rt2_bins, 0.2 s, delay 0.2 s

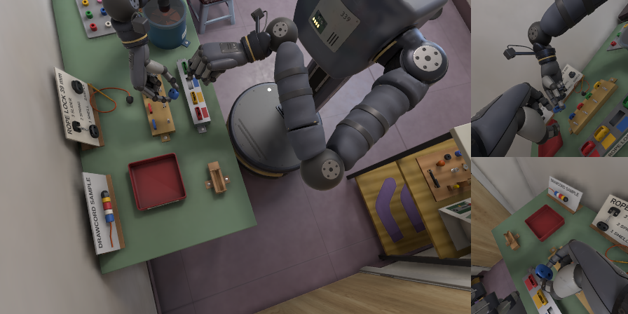R 558 -78 127, -55 51 -66, 83 35 -42, 11, tips 15 30 124, 15 66 126, 7 45 64, -10 42 57, -22 41 52. L 486 -55 170, 50 2 -87, -77 48 -43, 15, tips 15 -26 124, 16 -68 125, 6 -44 74, -10 -40 66, -22 -39 59. Base. Camera 708 272 812, -28 -16 -95, -82 55 15

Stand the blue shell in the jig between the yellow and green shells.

0 125 133 130 131 131 128 255 128 128 128 128 128 128 128 128 128 128 128 128 128 128 128 130 130 132 129 122 125 213 128 128 128 128 128 128 128 128 128 128 128 128 128 128 128 128 128 128
